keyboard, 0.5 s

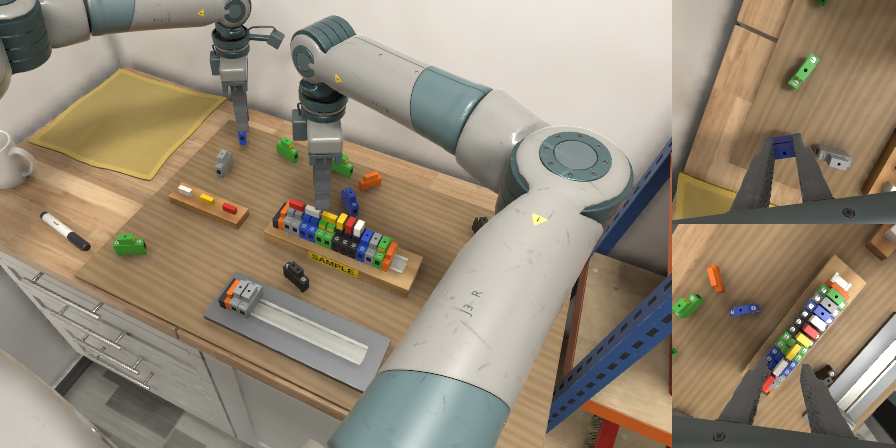R -4 591 562, -1 100 -1, 8 -1 -100, 44. L -177 661 831, 0 100 0, 11 0 -99, 25. Base. Camera 748, 3 77 64, 100 -4 0

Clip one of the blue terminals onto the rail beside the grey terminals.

R> d50 f54 w70 q15 L> d24 r57 s114 e10 x25
